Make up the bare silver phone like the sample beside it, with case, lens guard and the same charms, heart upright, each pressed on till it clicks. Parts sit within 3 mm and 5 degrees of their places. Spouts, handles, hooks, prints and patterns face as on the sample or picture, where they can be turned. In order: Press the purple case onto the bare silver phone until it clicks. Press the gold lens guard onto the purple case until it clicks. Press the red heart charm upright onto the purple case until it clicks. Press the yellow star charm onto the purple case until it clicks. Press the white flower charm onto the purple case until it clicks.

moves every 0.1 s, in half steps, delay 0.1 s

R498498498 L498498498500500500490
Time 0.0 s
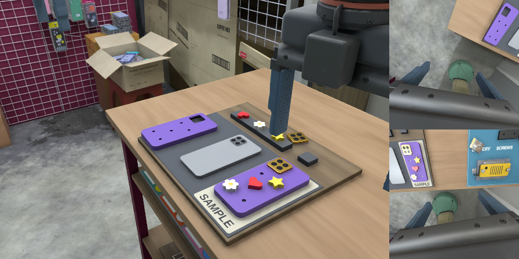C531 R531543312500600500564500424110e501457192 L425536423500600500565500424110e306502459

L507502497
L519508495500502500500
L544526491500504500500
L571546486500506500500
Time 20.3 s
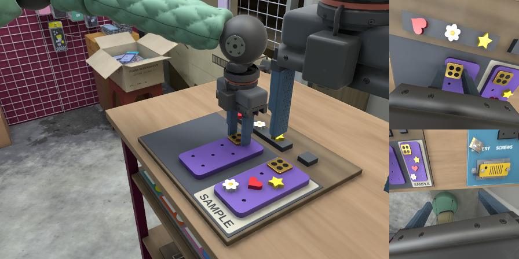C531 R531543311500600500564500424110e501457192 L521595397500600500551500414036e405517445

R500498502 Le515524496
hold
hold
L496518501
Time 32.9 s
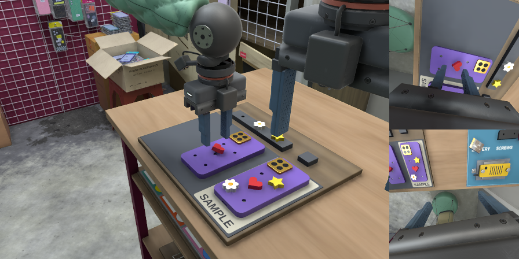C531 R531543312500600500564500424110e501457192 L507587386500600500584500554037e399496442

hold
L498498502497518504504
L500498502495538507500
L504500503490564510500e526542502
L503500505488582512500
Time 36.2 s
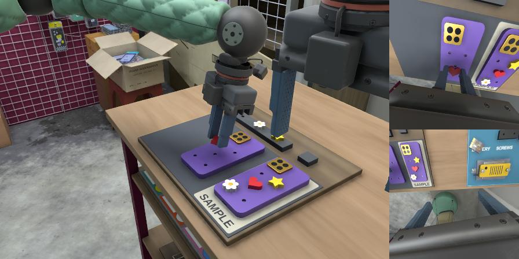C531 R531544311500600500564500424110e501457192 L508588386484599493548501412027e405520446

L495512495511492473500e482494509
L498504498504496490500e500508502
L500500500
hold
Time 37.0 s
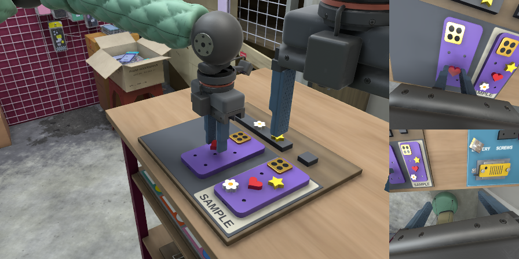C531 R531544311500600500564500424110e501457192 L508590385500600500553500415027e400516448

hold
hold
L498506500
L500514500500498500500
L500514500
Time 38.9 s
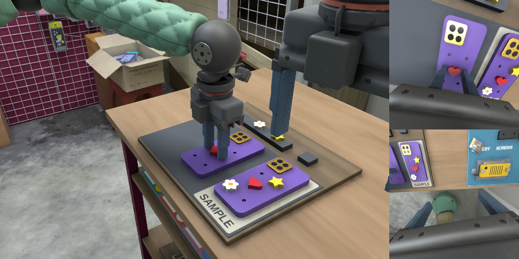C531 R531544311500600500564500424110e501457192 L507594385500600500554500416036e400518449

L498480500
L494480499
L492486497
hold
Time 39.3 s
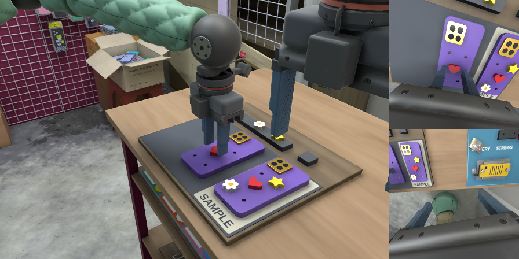C531 R531544311500600500564500424110e501457192 L507591385500600500554500416036e399517449

hold
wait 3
L498498500
L500498500
hold
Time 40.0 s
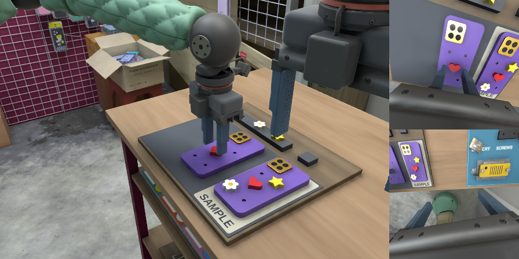C531 R531544311500600500564500424110e501457192 L507591385500600500554500416036e399517449

hold
hold
L496496499500500500464
hold
hold
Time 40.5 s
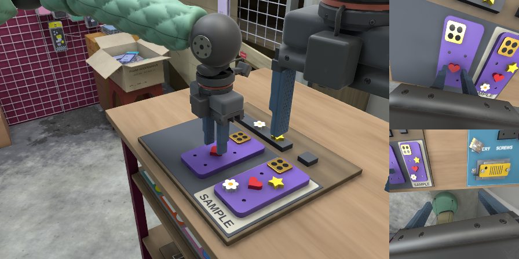C531 R531544311500600500564500424110e501457192 L507591385500600500554500416021e399517449

hold
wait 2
L498500502
L496506501e509508497
L496510499e511506496
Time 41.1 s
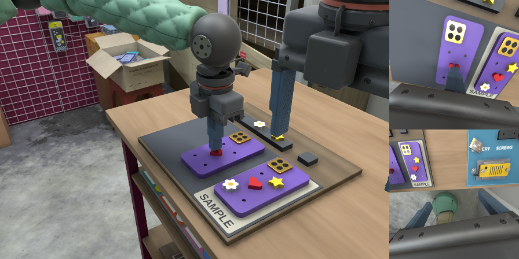C531 R531544311500600500564500424110e501457192 L507591385500600500554500416000e399517449

L496510499
L496512499
L496520501
L496528501
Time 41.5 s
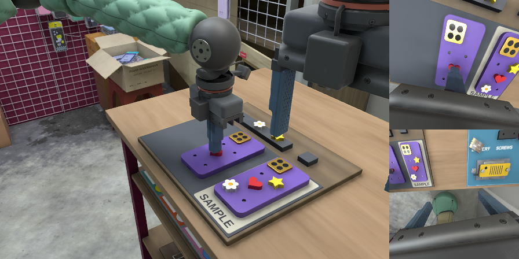C531 R531543311500600500564500424110e501457192 L507592385500600500554500416000e400517449

L496538501
L496542501
hold
hold
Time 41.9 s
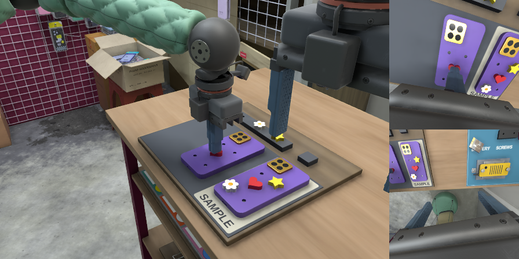C531 R530543311500600500564500424110e501457192 L507592384501600500554500416000e400518449

L496540501
hold
L496530501
L496510501
L496492501
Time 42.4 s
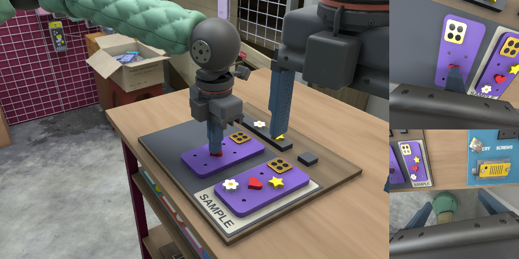C531 R531544311500600500564500424110e501457193 L507593385501600500554500416000e400518449

L496478501
L504466503500502500539e507488493
L517460507500506498500e517486487
L540468515500512498500
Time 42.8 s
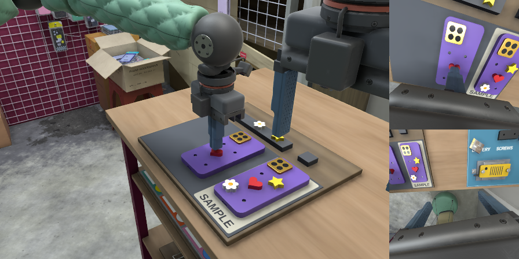C531 R531544312500600500564500424110e501457192 L508590385499600500553500415004e400516448

L566484528500518500500
L581498534500522500500
L585502535500524500500e563524464
L583498535500524500500e564520460
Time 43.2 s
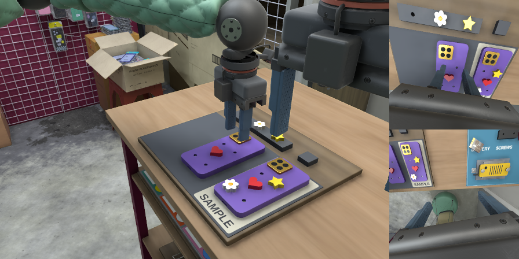C531 R531543311500600500564500424110e501457192 L521586390500600500543500410039e407517444

L581496534502524498500e564524458
L570502530502522498500e557530461
L551512523500516498500e548528468
L532514514500510498500e534528478
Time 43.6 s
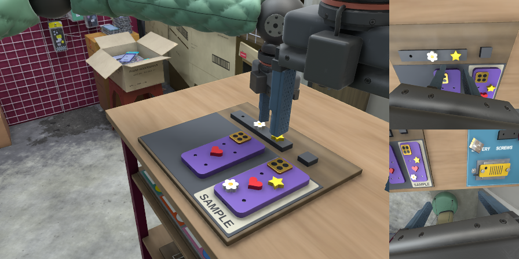C531 R531544311500600500564500424110e501457192 L538586397499600500527500404039e418520437

Le520520487
L500500502
hold
hold
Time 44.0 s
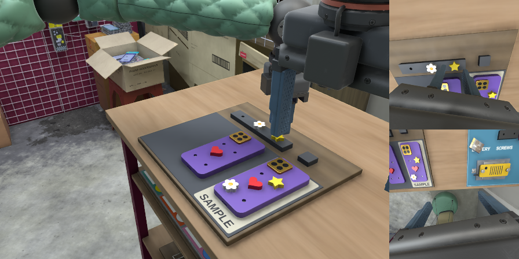C531 R531544312500600500564500424110e501457192 L542588399500600500523500403039e421522435

L496514499
L498530500
L498530500
L498518500
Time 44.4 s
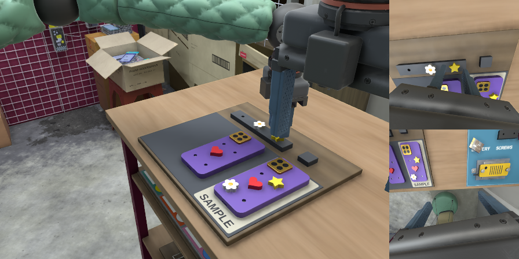C531 R531544311500600500564500424110e501457192 L542592399500600500523500403039e421524435

L496508499
L496504499
L496500499
L496498499500500500461
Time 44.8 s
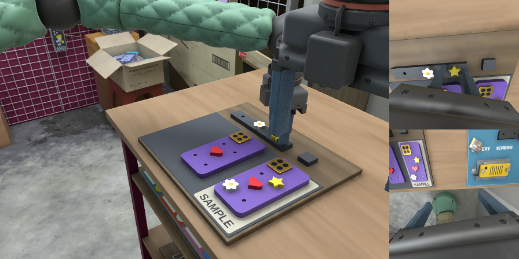C531 R531544311500600500564500424110e501457192 L542595399500600500523500403039e421526435

hold
hold
hold
hold
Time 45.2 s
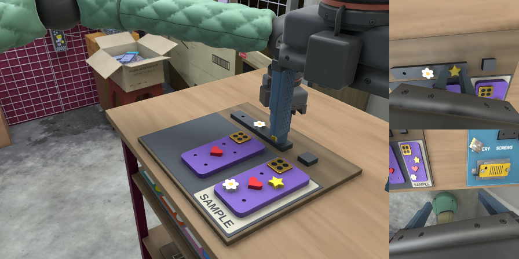C531 R531544311500600500564500424110e501457192 L542595399500600500523500403026e421526435

hold
L498490502
L498478502
L489464496e505486493
L474458487
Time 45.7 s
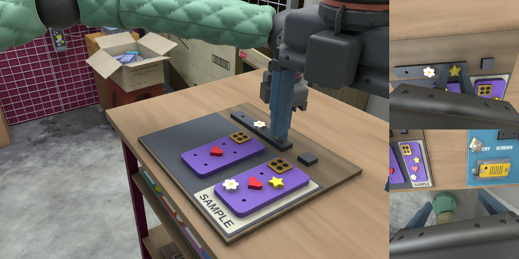C531 R531544312500600500564500424110e501457192 L542592399500600500523500403025e421525435

L453464478
L431480468500498500500
L419492462e467496525
L418496459e465494524
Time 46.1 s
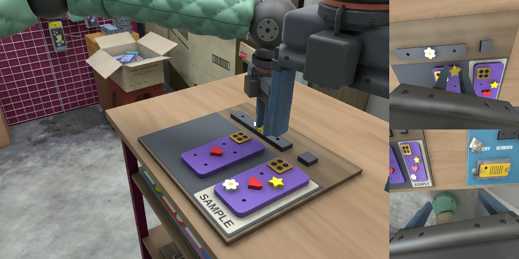C531 R531544311500600500564500424110e501457192 L532587393500600501523501403025e415520439

L426504461498498502500e472500520
L444516470e483510513
L467518482
L485508493500500500500
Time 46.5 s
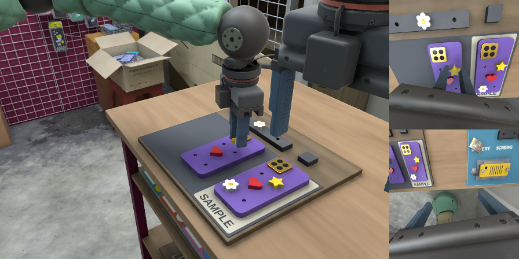C531 R531544311500600500564500423110e501457192 L518589386500600500524500403025e407518444

hold
hold
hold
L498504502
L498512502
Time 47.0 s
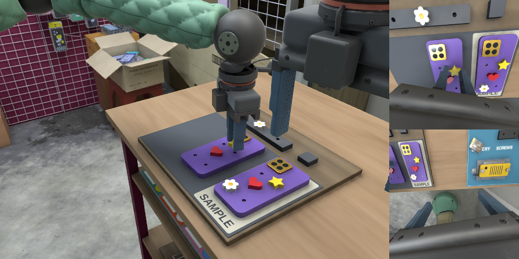C531 R531544311500600500564500424110e501457192 L517590386500600500524500403025e406519445

L498514500
L498510500
L498506500
L496504499
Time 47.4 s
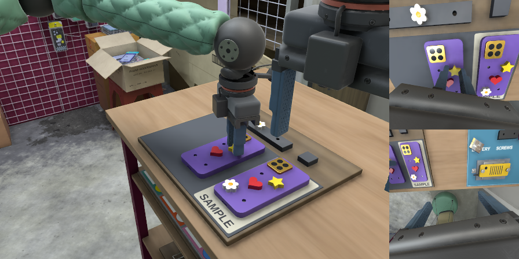C531 R531544312500600500564500424110e501457192 L518593386500600500524500403025e407520445

L496504499
L498506500
L498512500
L498520500
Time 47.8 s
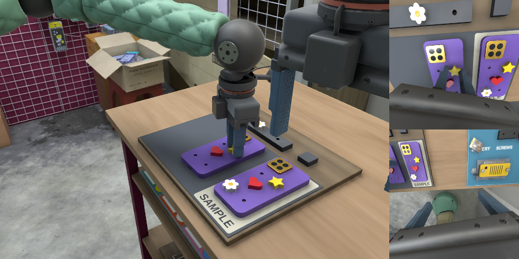C531 R531543311500600500564500424110e501457192 L518594386500600500524500403025e407521445

L498528502
L498536502
L498538502
hold
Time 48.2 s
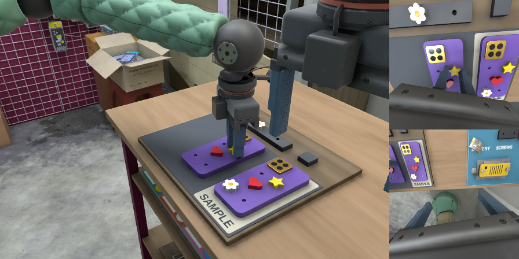C531 R530543311500600500564500424110e501457192 L518594386501600500524500403026e407522445

hold
hold
L496518499
L496506499e509504495
L496500499e507498495
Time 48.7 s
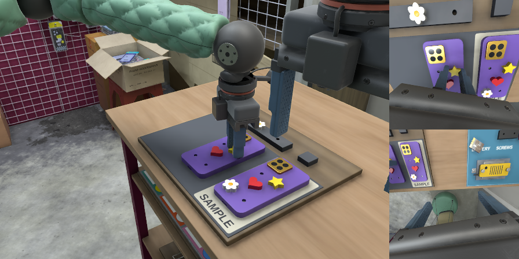C531 R531544311500600500564500424110e501457193 L518594386500600500524500403025e407522445

L496498499500500500513
hold
hold
hold
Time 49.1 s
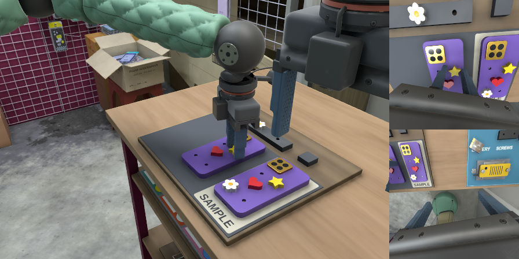C531 R531544312500600500564500424110e501457192 L518595386500600500524500403038e407521445

L498494500
L498484500
L500470502
L507460516500496500500
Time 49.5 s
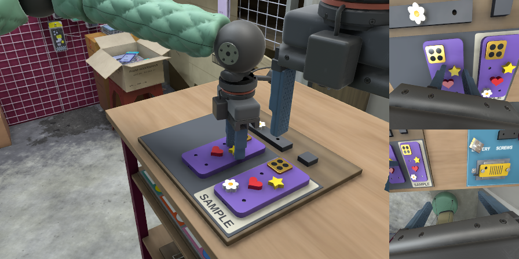C531 R531544311500600500564500424110e501457192 L518594386500600500524500403038e407520445

L519460534500492500500
L533472556500488500500
L546484575500484500500e522508488
L552494584500482500500e527512484
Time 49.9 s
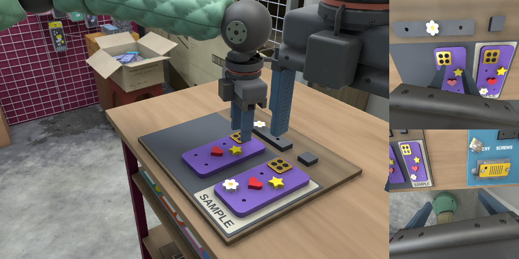C531 R531543311500600500564500424110e501457192 L522586393500600500529500404038e407518444

L552498584500482500500e529516483
L538508563500486498500
L525512543502490498500
L510510522
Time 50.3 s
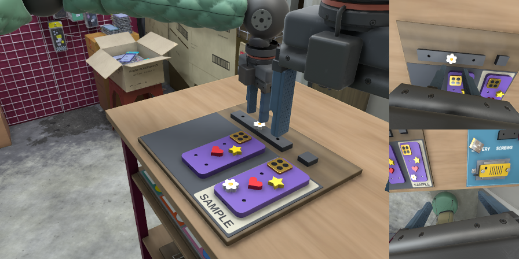C531 R531544312500600500564500424110e501457192 L533587409500600499540500409038e410520442

hold
hold
hold
L498514500500498500500
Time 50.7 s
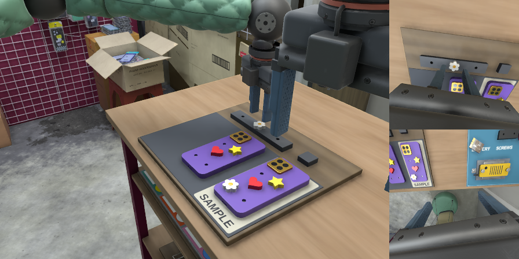C531 R531544311500600500564500424110e501457192 L534588412500600500542500409038e411521442

L498528500
L498530500
L498520500
L496510499
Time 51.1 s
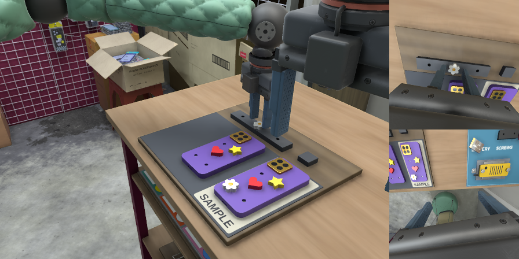C531 R531544312500600500564500424110e501457192 L535593412500600500543500410038e412524442

L496502499
hold
L498498500500500500461
hold
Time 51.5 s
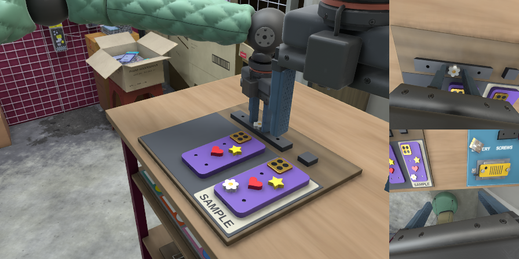C531 R531544311500600500564500424110e501457192 L535595411500600500543500410038e412525442

hold
hold
L496496499
hold
L496494499
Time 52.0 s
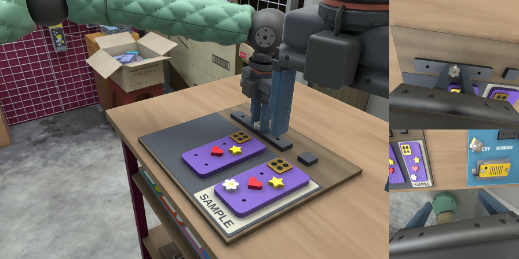C531 R531544311500600500564500424110e501457192 L535595411499600500543501410025e412525442

L498482502
L496470499e505492493
L483460491498504498500e500486498
L467460478500510500500e489486504
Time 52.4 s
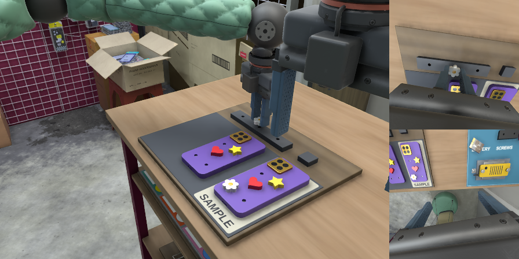C531 R531544312500600500564500424110e501457192 L534591411500600500543500410025e412523442

L447472464500516500500e480494513
L433486452500520500500e475496516
L428496449500522500500e470502519
L426496447500522502500e473502518
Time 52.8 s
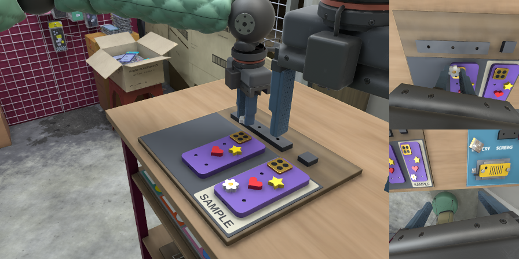C531 R531544311500600500564500424110e501457192 L523587403500600501532500405025e405519446

L424498444498522502500e475504516
L424498444498524502500e473502516
L424500446500524500500e475502514
L428502449500522500500e478502512
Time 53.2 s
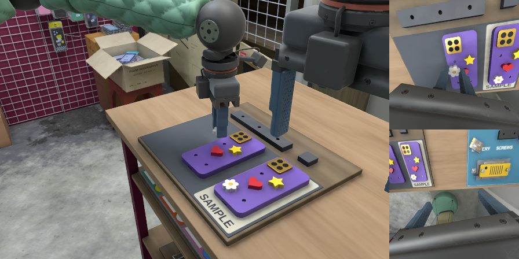C531 R531544311500600500564500424110e501457192 L508587392500600500515500401025e397517450

L442510460498516500500
L460518471498512502500
L480514486
hold
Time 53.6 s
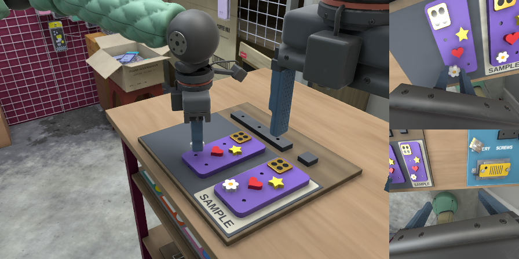C531 R531543311500600500564500424110e501457192 L498590384500600500504500400025e392518453

hold
L496496499
hold
hold
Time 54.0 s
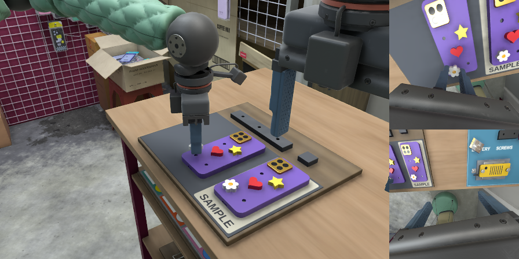C531 R531544311500600500564500424110e501457192 L497590384500600500504500400025e392518453

L498506502
L496514501500502500500
L496514501
L498510500
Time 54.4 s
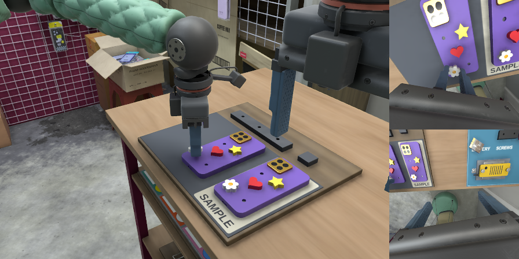C531 R531544311500600500564500424110e501457192 L497592384500600500503500400025e392519453

L498506500
L496506499
L496506499
L498508500
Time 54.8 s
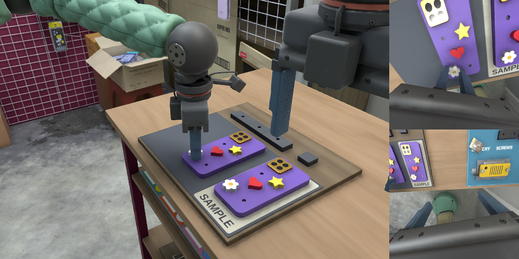C531 R531544311500600500564500424110e501457192 L497594384500600500503500400025e393520453

L498512500
L498518500
L498528500
L498536500500500500500
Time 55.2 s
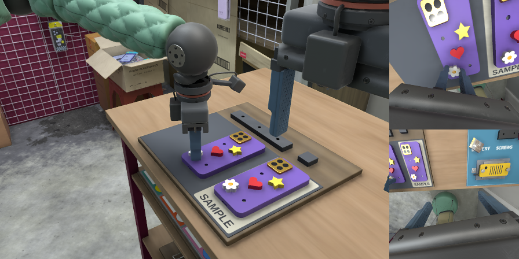C531 R531543311500600500564500424110e501457192 L497594384500600500503500400025e393521453

hold
L496534501
hold
hold
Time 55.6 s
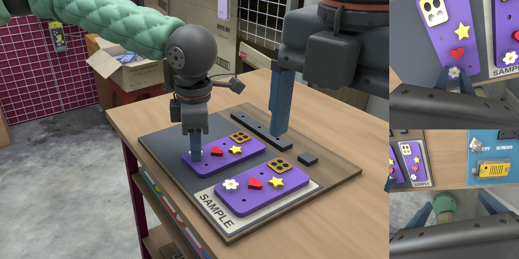C531 R531544311500600500564500424110e501457192 L497595384500600500503500400025e393522453

L496516501e509508497
L496502501e505496497
L496498501e507502497
L496498499500500500510e504504499
L496498499500500500507e506506499
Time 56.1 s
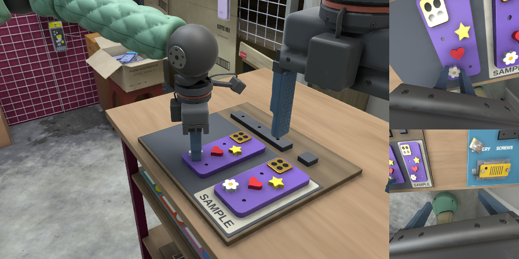C531 R531544312500600500564500424110e501457192 L497595384500600500503500400025e393521453

hold
hold
L496496499
L496486499
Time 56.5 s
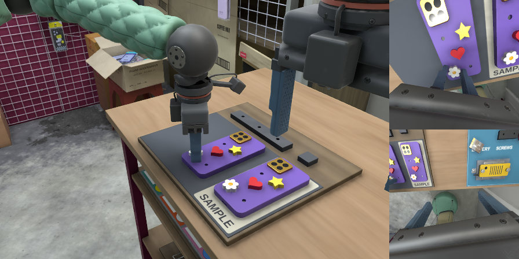C531 R531543311500600500564500424110e501457192 L497595384500600500503500400031e393520453

L498476500
L498478498
L498486498
hold
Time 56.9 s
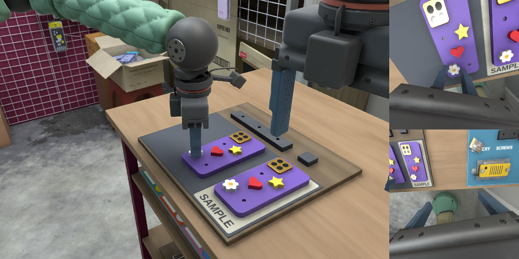C531 R531544311500600500564500424110e501457192 L497591384500600500503500400032e393519453

L498496502
hold
hold
L496498499500500498468
hold
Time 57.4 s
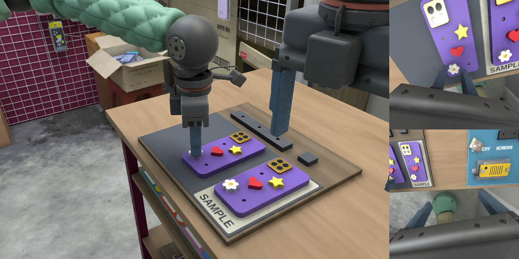C531 R531544312500600500564500424110e501457192 L497591384500600500503500400032e393519453

hold
hold
hold
L498502502
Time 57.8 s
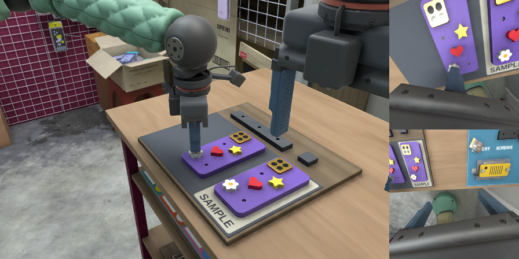C531 R531544311500600500564500424110e501457192 L497591384500600500503500400000e392519453

L498508502
L498510502
L496512499
L496518499
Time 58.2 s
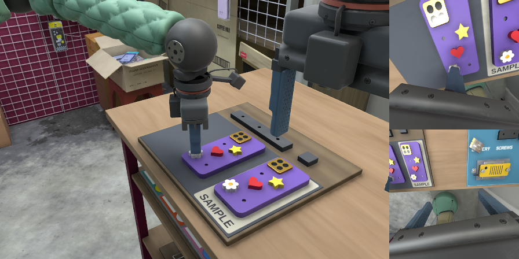C531 R531544311500600500564500424110e501457192 L497592384500600500503500400000e392520453

L496526499
L496532499
L496538499
hold
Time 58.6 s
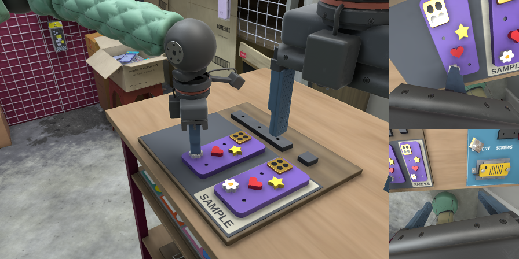C531 R531543311500600500564500424110e501457192 L497592384501600501503501400000e393520453

L498538500
hold
hold
L496518501e507506497
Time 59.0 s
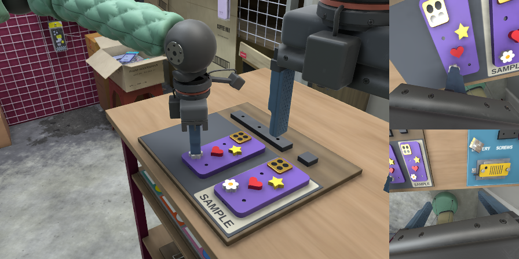C531 R531544311500600500564500424110e501457193 L497593384501600501503501400000e393521453

L496500501
L496486499
L498470500500500500540
L508444501500500500540
